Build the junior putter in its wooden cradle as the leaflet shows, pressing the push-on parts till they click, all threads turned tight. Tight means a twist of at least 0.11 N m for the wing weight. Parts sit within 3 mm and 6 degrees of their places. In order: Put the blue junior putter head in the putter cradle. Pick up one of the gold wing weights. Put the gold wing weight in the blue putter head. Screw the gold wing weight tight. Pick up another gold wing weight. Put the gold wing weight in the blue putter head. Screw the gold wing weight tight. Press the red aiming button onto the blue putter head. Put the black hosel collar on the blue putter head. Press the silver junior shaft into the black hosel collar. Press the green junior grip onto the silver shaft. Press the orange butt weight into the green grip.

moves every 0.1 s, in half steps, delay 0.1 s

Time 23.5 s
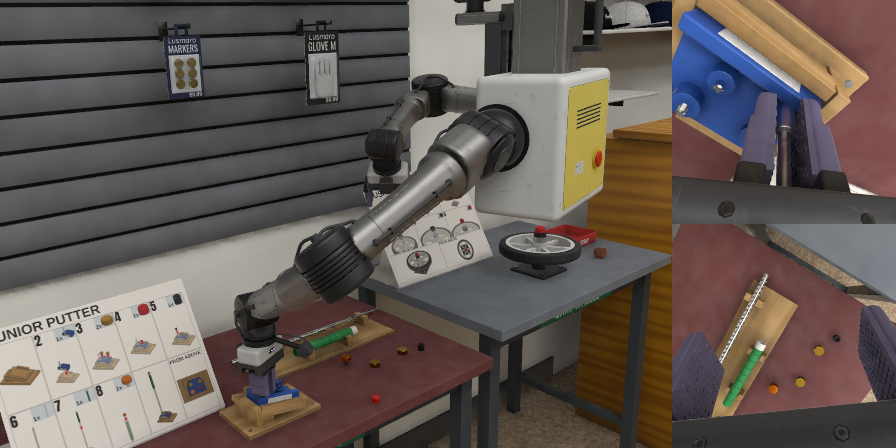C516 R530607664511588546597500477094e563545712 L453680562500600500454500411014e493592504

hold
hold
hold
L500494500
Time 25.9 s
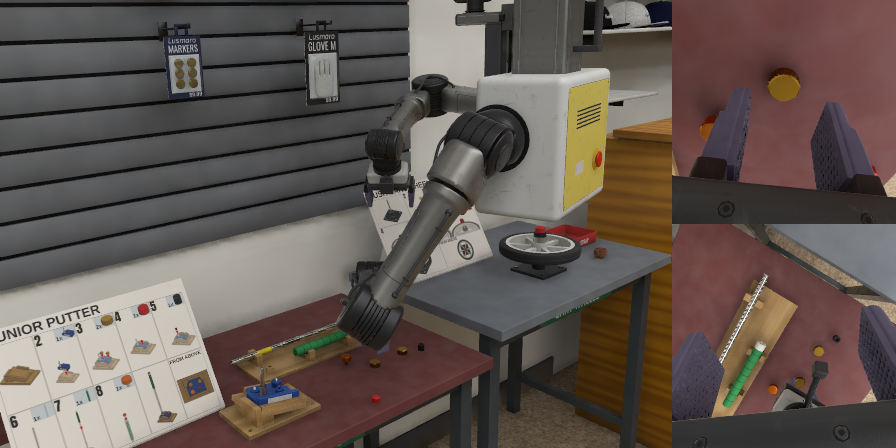C516 R530607664511588546597500477094e563545712 L515687618500600500561500421044e509630537

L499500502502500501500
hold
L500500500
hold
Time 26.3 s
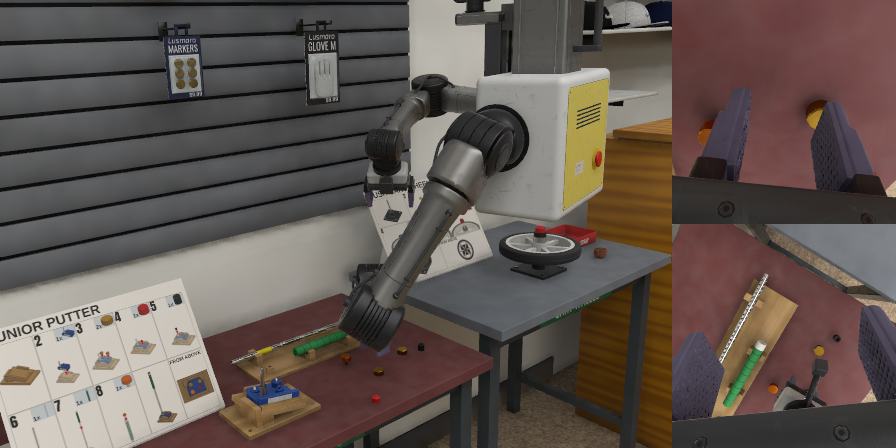C516 R530607664511588546597500477094e563545712 L515687618500600500561500421044e509630537

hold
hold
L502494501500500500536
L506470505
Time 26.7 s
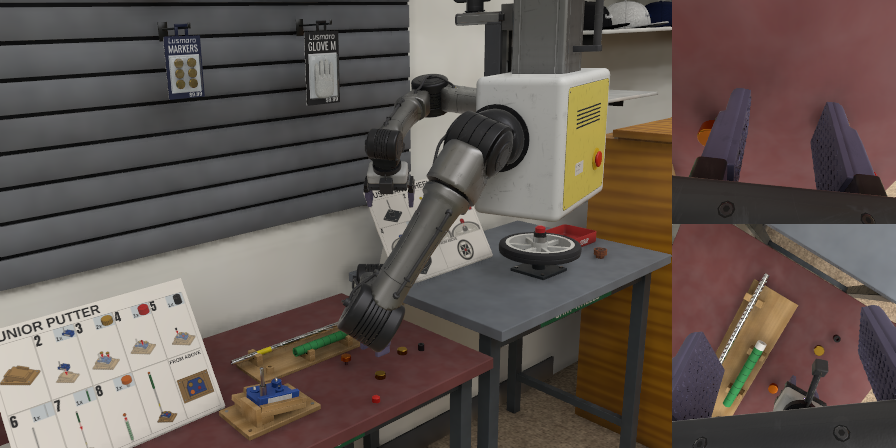C516 R530607664511588546597500477094e563545712 L515687618500600500561500421044e509630537

L512440511
L520410517
L526392520e481492528
L524402519e481492533
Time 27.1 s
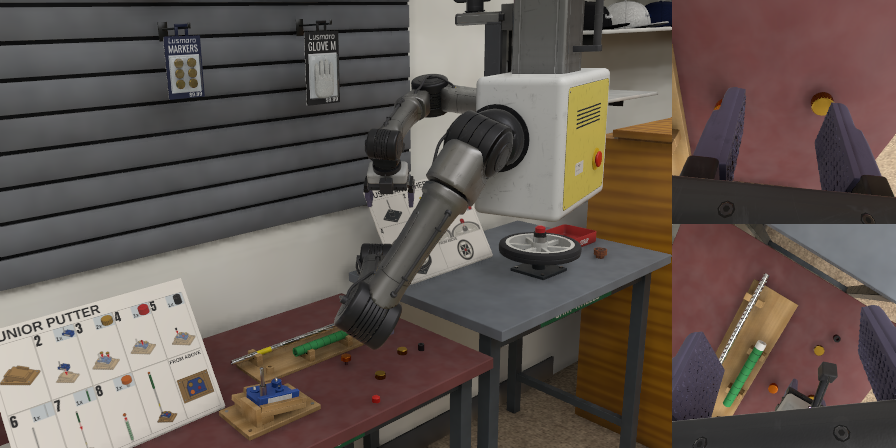C516 R530607664511588546597500477094e563545712 L519669621500600501561501421059e506629540

L517428515
L510462507
hold
hold
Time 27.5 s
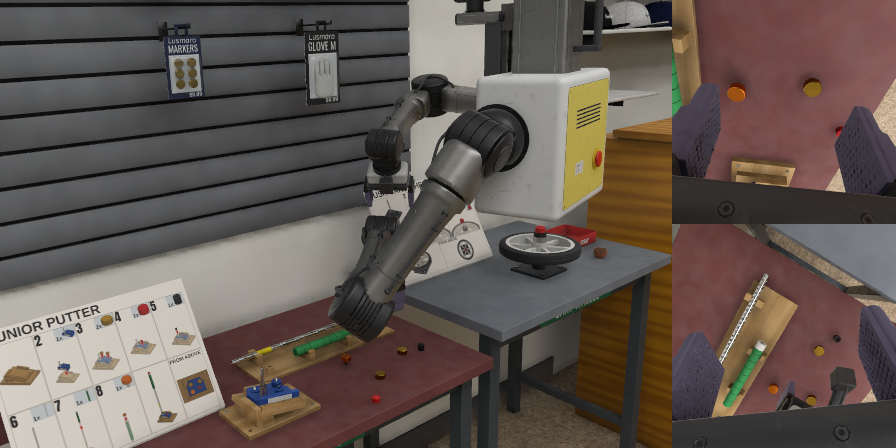C516 R530607664511588546597500477094e563545712 L521660623500600500561501421080e505628544

hold
hold
L496510482500486500464
L491524460500470500500
L487548437500454500500
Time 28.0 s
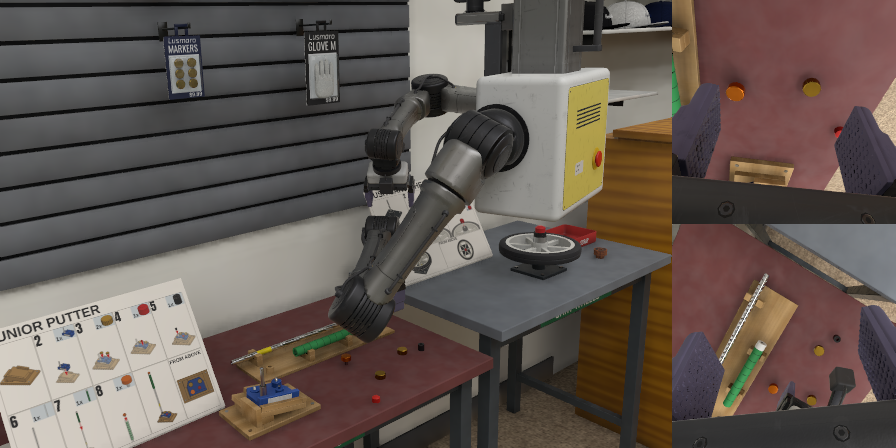C516 R530607664511588546597500477094e563545712 L521660622500600500564501423080e505628543

L485570429500446500500
L485588434500450500500e537500424
L487592446500458500500
L491580466500474500500e540510466
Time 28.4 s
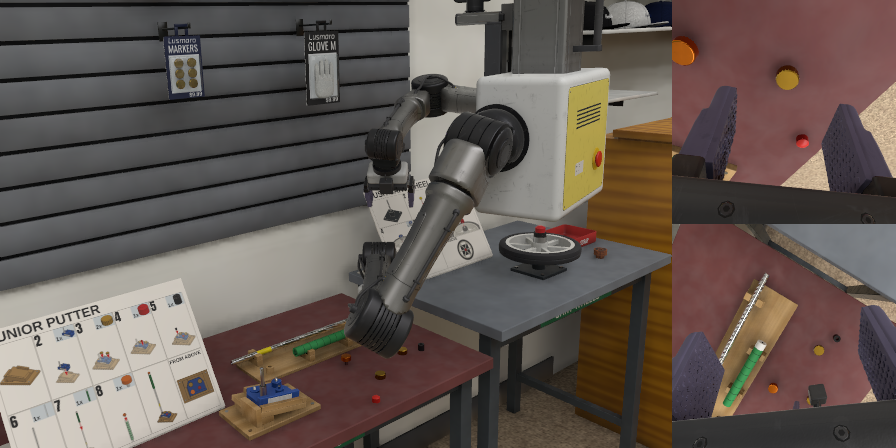C516 R530607664511588546597500477094e563545712 L518677607500600500588500453051e514629524

L497560485500488500500e543518486
L500532496e529514497
hold
hold
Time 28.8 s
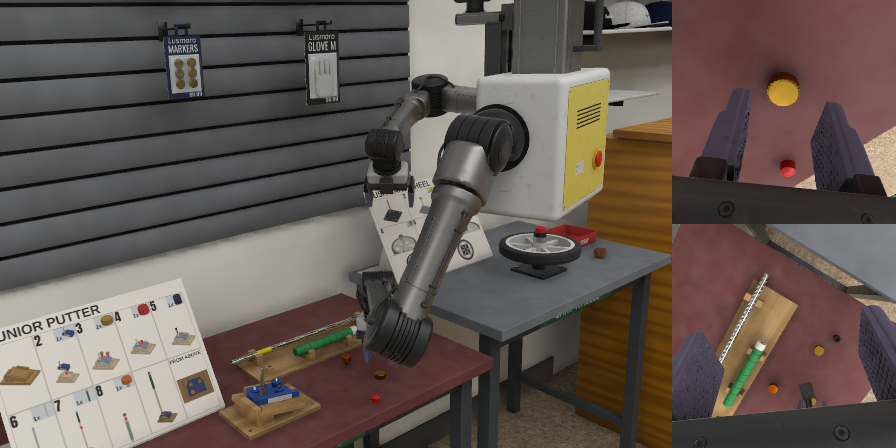C516 R530607664511588546597500477094e563545712 L517687604500600500592500461044e520632522

hold
hold
L502518501
L500534500
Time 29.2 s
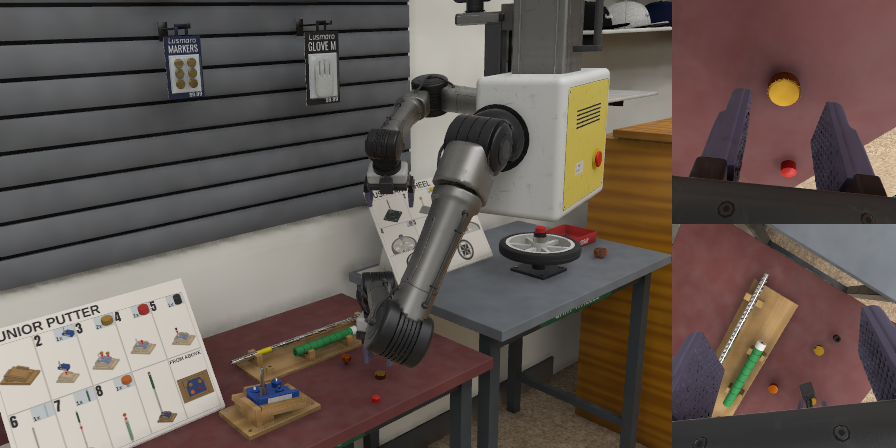C516 R530607664511588546597500477094e563545712 L517687604500600500592500461044e520632522

L500540500
L500534500500498500475
L500520500
hold
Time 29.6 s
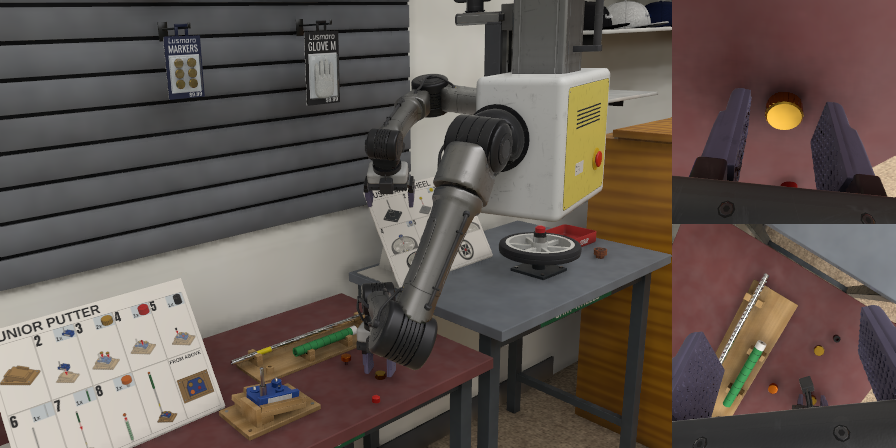C516 R530607664511588546597500477094e563545712 L517695604500600500592500462044e522633523

hold
hold
hold
hold
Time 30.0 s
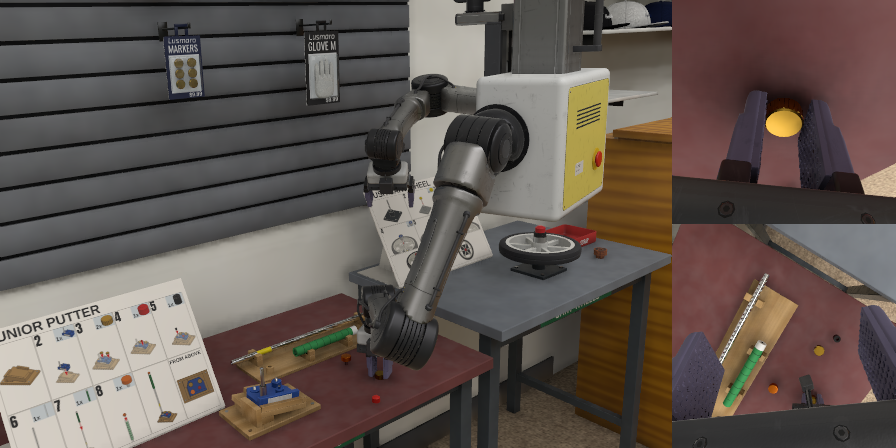C516 R530607664511588546597500477094e563545712 L517695604500600500592500462024e522633523

hold
L498496499500500500494
L493470496500494500500
L480440492500484500500e514500487
L444424478500458500500e536508482
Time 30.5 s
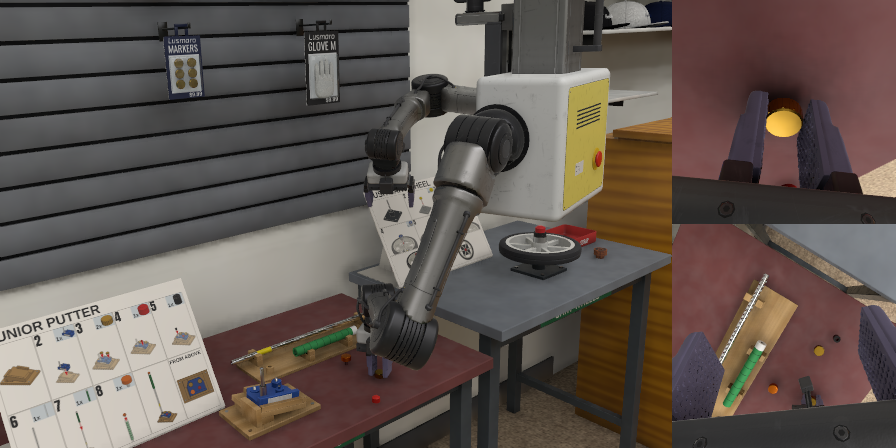C516 R530607664511588546597500477094e563545712 L516691603500600500594500465024e523633522

L413426464500432500500e548516489
L390438452500416500500e538516500
L377450450499408502500e547532531
L370464447497402501500e560548576
